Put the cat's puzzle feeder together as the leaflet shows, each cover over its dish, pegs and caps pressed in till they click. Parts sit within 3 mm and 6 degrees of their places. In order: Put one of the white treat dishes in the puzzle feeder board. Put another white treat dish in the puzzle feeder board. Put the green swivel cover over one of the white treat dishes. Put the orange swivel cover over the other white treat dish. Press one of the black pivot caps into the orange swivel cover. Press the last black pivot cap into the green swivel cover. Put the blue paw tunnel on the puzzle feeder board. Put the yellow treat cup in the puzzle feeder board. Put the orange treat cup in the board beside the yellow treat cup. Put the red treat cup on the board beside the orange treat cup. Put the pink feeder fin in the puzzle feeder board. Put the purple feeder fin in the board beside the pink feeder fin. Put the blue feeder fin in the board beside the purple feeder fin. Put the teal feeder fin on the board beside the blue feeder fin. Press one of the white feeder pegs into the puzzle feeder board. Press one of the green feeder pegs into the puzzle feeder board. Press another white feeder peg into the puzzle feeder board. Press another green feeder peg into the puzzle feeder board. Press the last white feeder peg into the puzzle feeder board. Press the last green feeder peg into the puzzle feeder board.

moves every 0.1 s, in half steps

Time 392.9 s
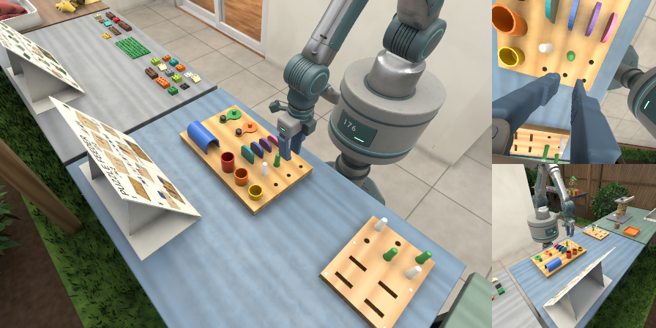C552 R532655387503600502574496567025e578516422

R590484430
R595492427
R598494424
R599496425
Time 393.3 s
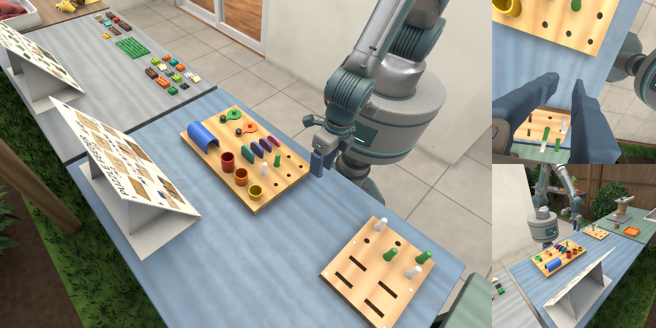C552 R554652369503600502575496567027e588514416

R599498425
R595500427500500497500
R591500428
R584502433
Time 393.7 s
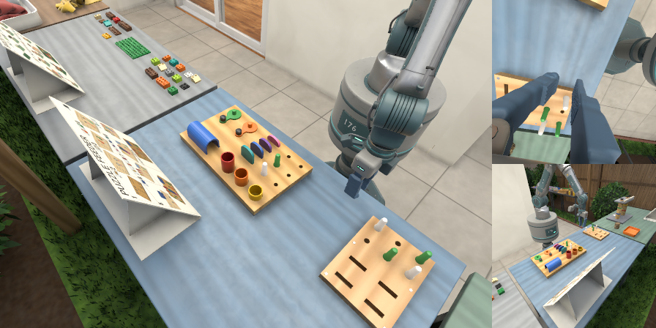C552 R574652353503600503575496567027e597515408

R576504442
R567508450
R557514457
R543520466
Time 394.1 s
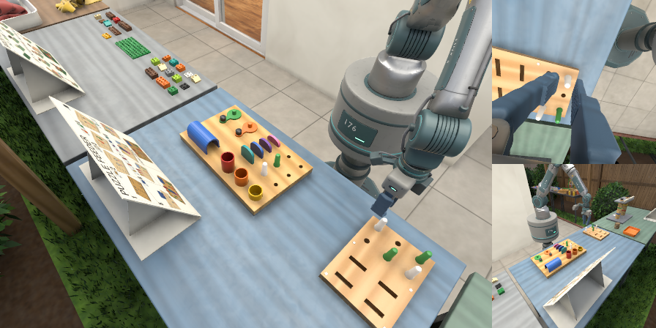C552 R587655342504600503574496567027e604518401

R531524477
R518524486
R508522497
R501516501
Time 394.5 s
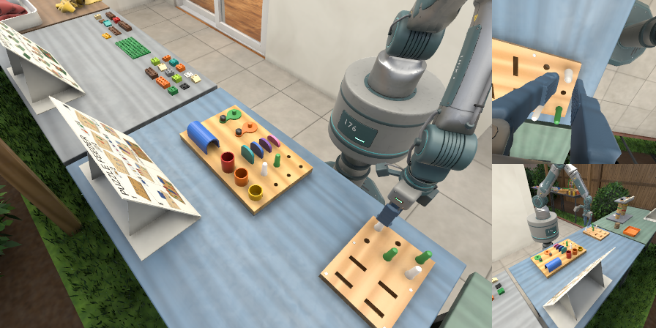C552 R591661340504600502574495567027e605522396

R500508503
R500502503
hold
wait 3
R497498503
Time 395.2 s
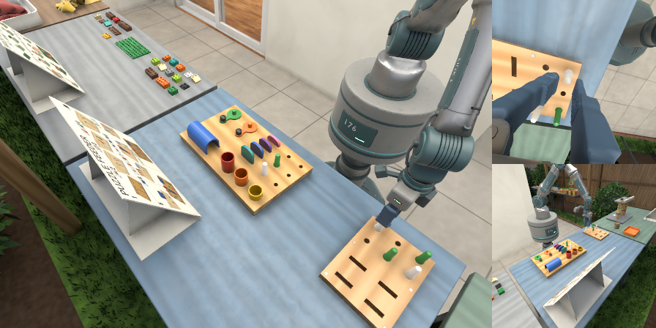C552 R591662340504600502574495567027e604522395

hold
hold
R500496503
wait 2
R503508503
R504518501
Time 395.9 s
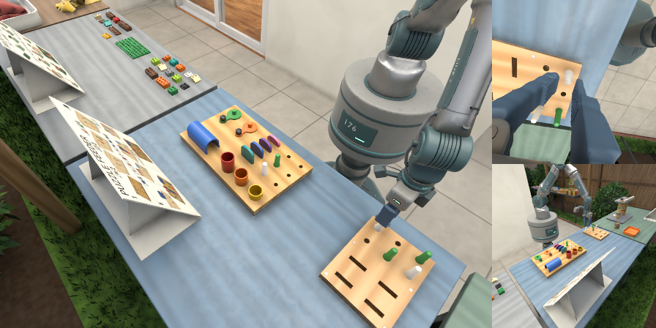C552 R590662340504600502574496567027e604523395

R504530501
R501534501499500501500
R500534503
R499526501
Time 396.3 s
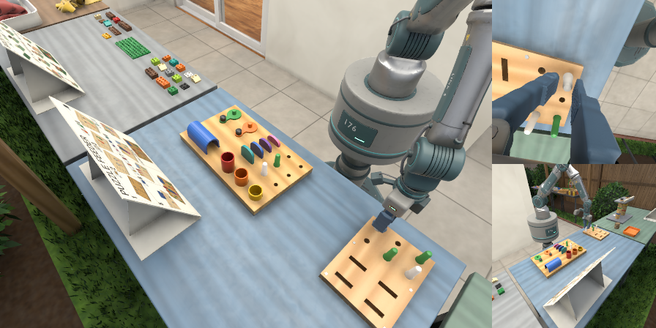C552 R591670340504600502574496567027e603526390

R499516501
R499508499
hold
hold
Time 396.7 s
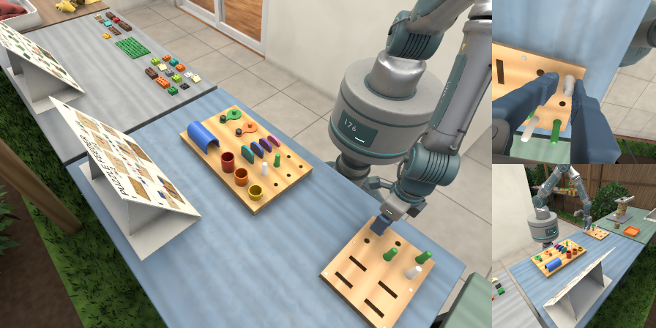C552 R591672339504600502574496567027e603528388

R500496503500500500481
hold
R500498503
hold
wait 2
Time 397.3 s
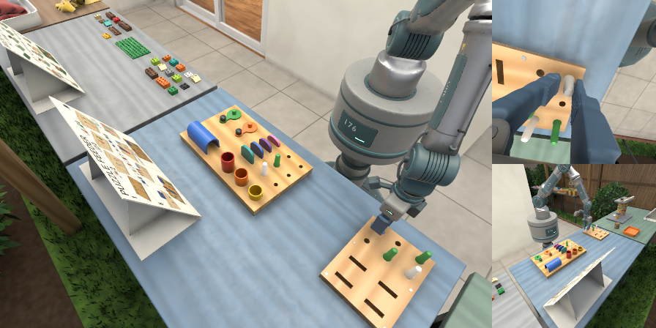C552 R591672339504600502574496567016e603528388

hold
hold
hold
hold
R500476503
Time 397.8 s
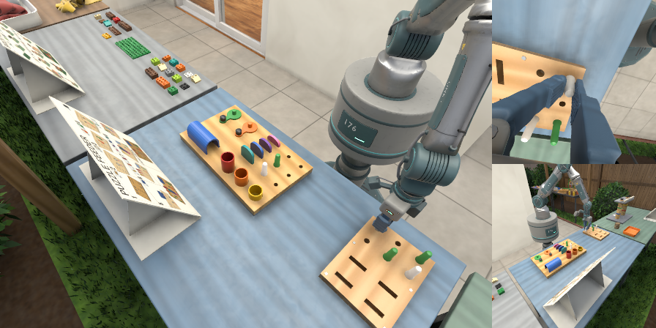C552 R591672339504600502574496567015e603528388

R499454504
R491444513
R479448527
R459456546
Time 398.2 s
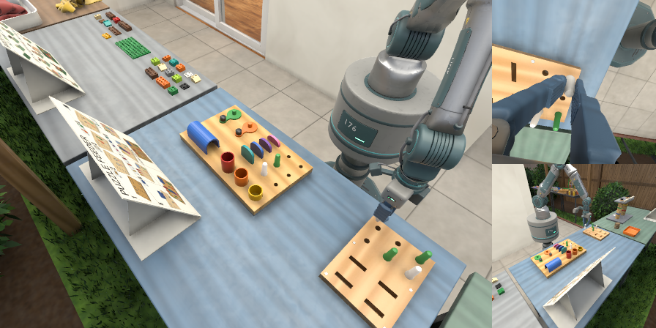C552 R587661343504600501574496567015e603522396

R443466567
R429476582
R423482589
R419488591
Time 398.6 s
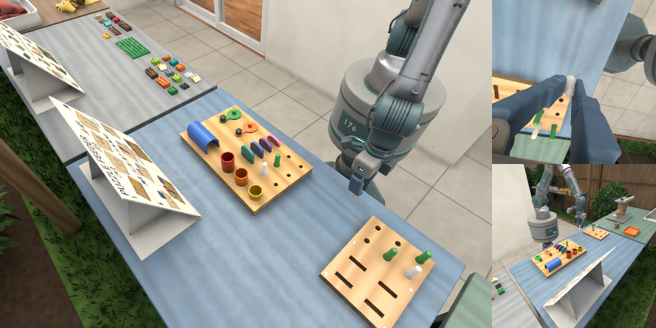C552 R572657360505600501574496567015e597516407

R417492592
R419494594
R419494594
R421494591
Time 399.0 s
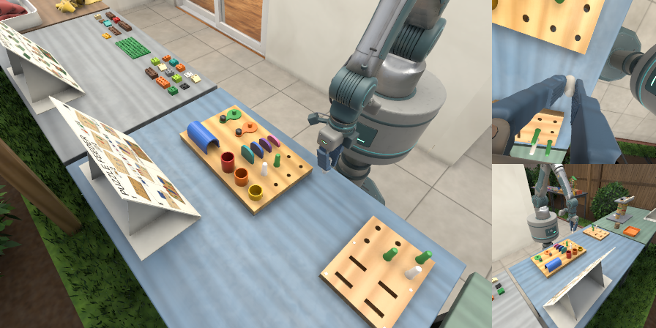C552 R555656379505600501574496567015e589513418

R425496586
R431500577
R439504568
R449508559
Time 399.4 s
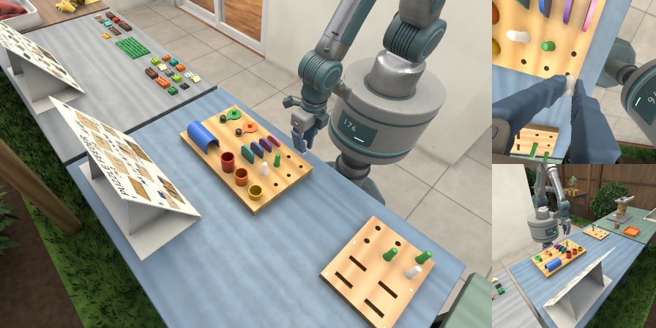C552 R541657395505600501574496567015e582513426

R457514551
R467520537
R477526525
R489524512
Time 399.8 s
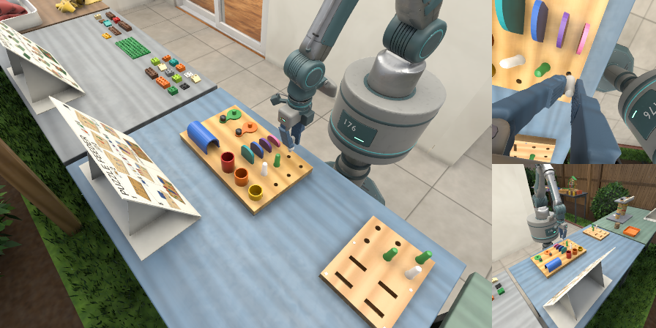C552 R534662402504600502574495567015e575516428

R499518504
R503512500
R503506500
hold
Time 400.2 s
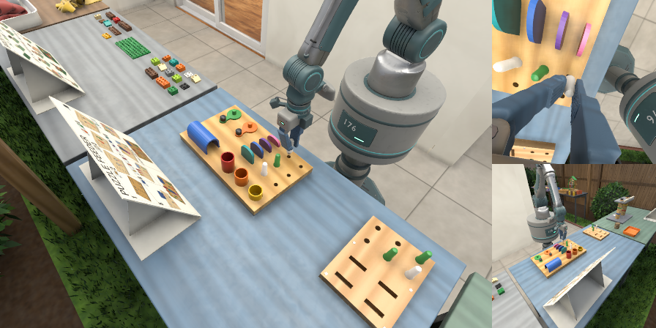C552 R534664403504600502574496567015e573517426

hold
hold
hold
R501498499
hold
R503498500
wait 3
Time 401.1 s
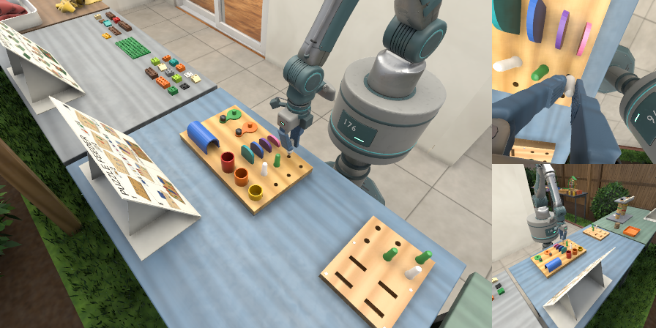C552 R535664402504600502574496567015e573517426

R501504499
R503510497
R503510497
R503506500
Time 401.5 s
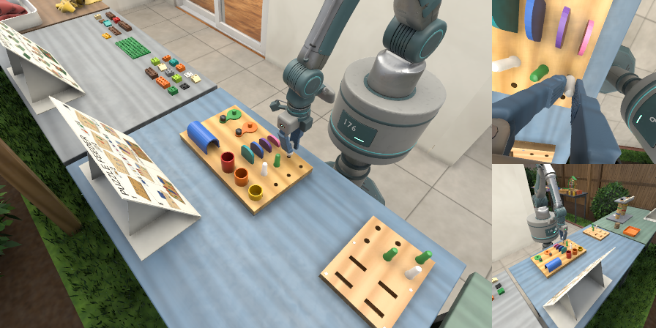C552 R535666402504600502574496567015e572519425

R501504501
R501506501
R501508501
R501512501
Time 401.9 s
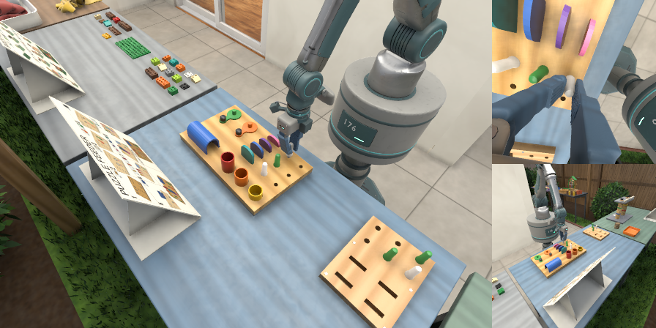C552 R535668402504600502574496567015e571519425

R503516503
R503518503
R503516503
R503518503
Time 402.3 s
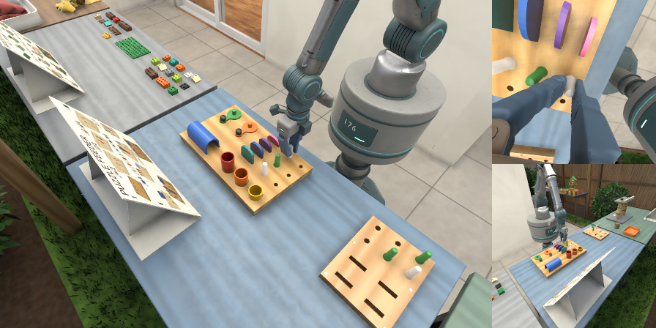C552 R535670401504600501574496567015e569521424

R503516503
R503510503
R503504503
R503496503
hold
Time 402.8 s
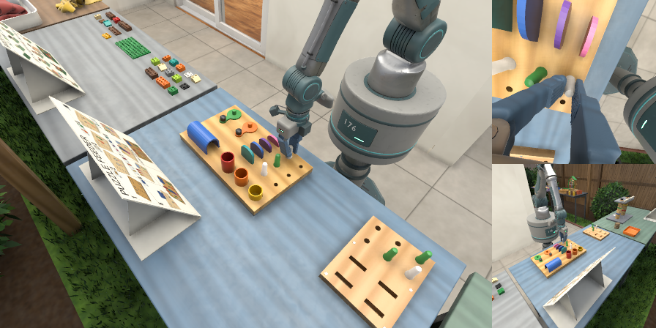C552 R534671401504600502574496567015e569521423

hold
R503496503500500500510
R503496503500500500509
hold
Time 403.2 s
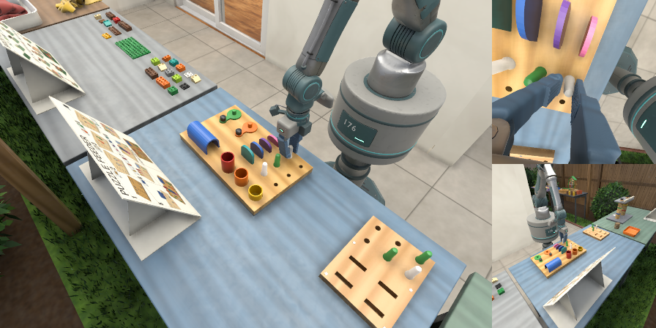C552 R535670402504600502574496567024e569521423

hold
hold
R501496501
R503492503
R504482501
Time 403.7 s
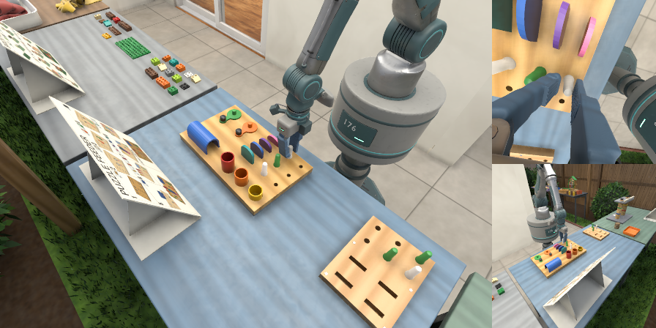C552 R535669402504600502574496567024e569521424

R503470500
R503460500
R503452500
R511450488
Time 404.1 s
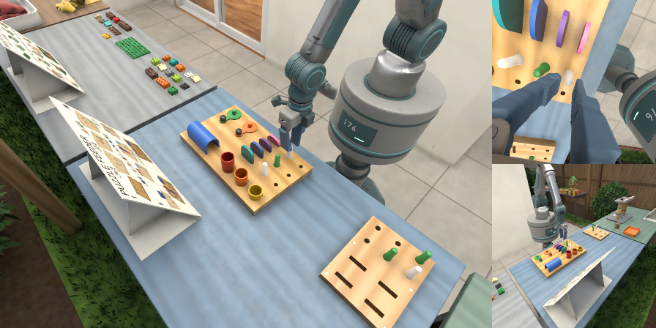C552 R535661402504600502574496567024e575516427

R521452471
R538460445
R553470426500498500503
R564480410
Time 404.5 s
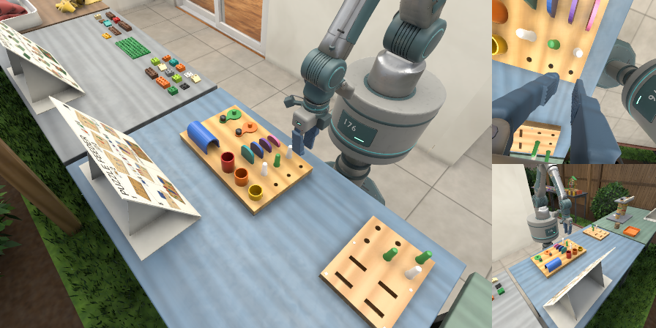C552 R544653389503600502574496567027e584512425

R570488402
R571494397
R573498399
R573500399
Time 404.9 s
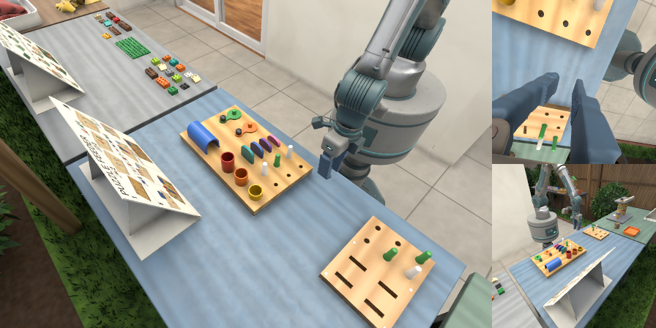C552 R557652370503600503574496567027e591514415

R573498399
R573498399498500496500
R572498400
R567500402
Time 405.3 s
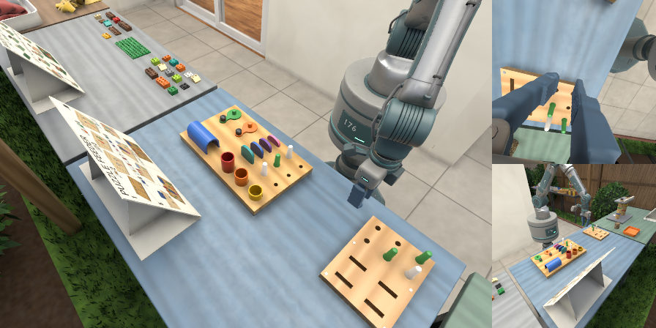C552 R574652345504600503574495567027e597518404

R566502406
R561504415
R554508425
R544512437
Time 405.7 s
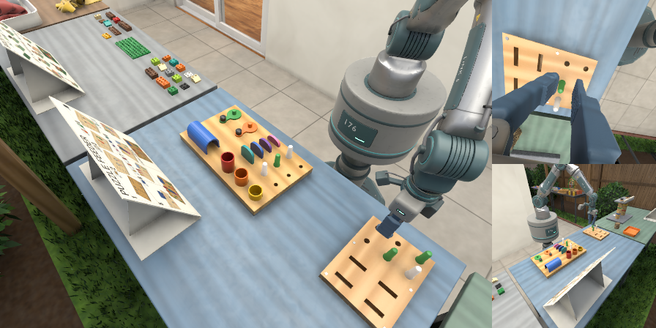C552 R586654327504600503574495567027e603524394

R537516447
R527522462
R520526475
R508524488
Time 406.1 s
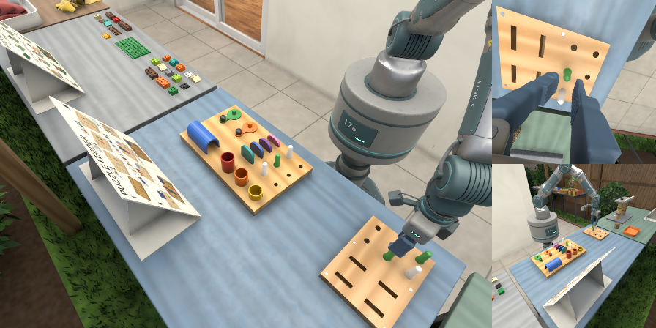C552 R591659319504600503574495567027e605529387

R503518497
R500510503
R500506503
hold
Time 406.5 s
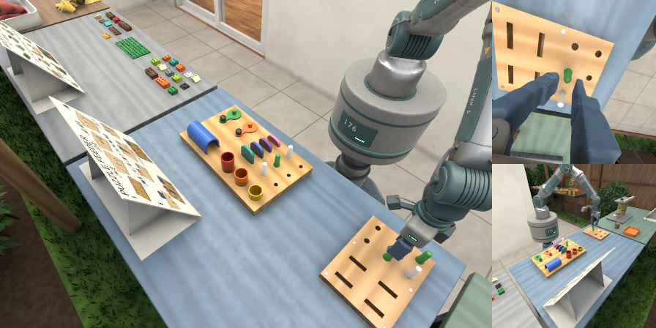C552 R591662319504600502574495567027e605531385

hold
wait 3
R499496504
hold
hold
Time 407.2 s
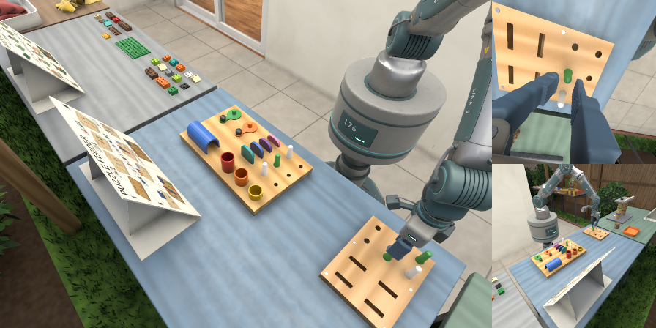C552 R591662319504600502574495567027e605531385

hold
R500506503
R499516504
R497528503
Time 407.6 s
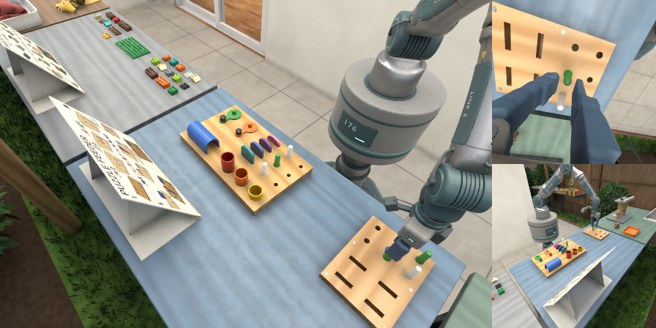C552 R591664319504600502574495567027e604532384

R499534501
R500534503
R500526503499502501500
R499516501
